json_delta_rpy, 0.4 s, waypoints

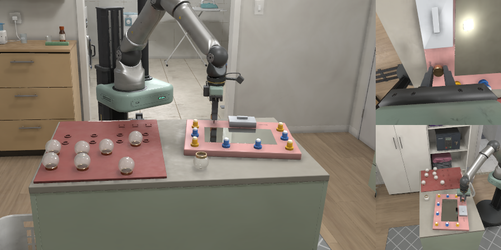R 621 15 56, 0 0 -100, 76 -65 0, 24. Base. Camera 1679 -988 563, -72 60 -35, 63 78 3

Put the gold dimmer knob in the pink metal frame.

{"arm": {"position": {"x": -0.1, "y": 0.0, "z": -3.2}, "grip": 0.00}, "base": {"forward": -0.4, "left": 0.3, "turn_left": 0.0}}
